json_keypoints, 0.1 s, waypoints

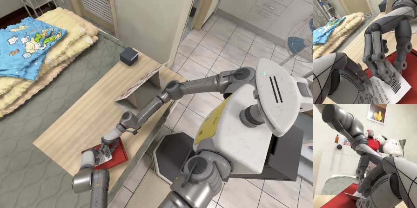R 483 362 222, -21 70 -69, 44 69 57, 10, tips 16 35 134, 26 61 135, 7 61 135, -11 46 62. L 519 413 206, -5 -10 -99, -85 53 -1, 16, tips 16 -37 133, 26 -73 136, 6 -66 134, -12 -72 132. Base. Camera 271 349 1140, 15 -41 -90, -83 -54 11
{"right": {"points": [507.7, 278.2, 304.1, 476.4, 351.5, 213.2, 489.4, 372.1, 230.2], "thumb": [16.0, 35.1, 134.1], "index": [25.8, 61.5, 135.4], "middle": [7.0, 60.7, 135.2], "ring": [-10.6, 45.7, 62.1]}, "left": {"points": [525.0, 425.0, 325.4, 503.9, 422.1, 205.9, 534.5, 402.9, 206.4], "thumb": [16.5, -37.3, 133.2], "index": [25.6, -73.0, 136.3], "middle": [6.0, -66.2, 134.0], "ring": [-11.5, -71.7, 132.2]}, "base": [0.0, 0.0, 0.000]}

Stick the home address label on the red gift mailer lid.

{"right": {"points": [509.3, 278.8, 302.8, 473.1, 344.6, 205.8, 495.6, 380.1, 234.9], "thumb": [14.0, 22.1, 133.0], "index": [25.8, 70.0, 135.4], "middle": [7.0, 70.0, 135.3], "ring": [-10.6, 43.2, 69.2]}, "left": {"points": [524.4, 427.6, 312.6, 491.3, 431.0, 193.5, 542.1, 399.2, 193.5], "thumb": [13.4, -19.2, 136.2], "index": [25.9, -75.2, 136.3], "middle": [6.0, -76.7, 139.0], "ring": [-11.5, -72.6, 132.5]}, "base": [0.2, -0.7, 0.000]}
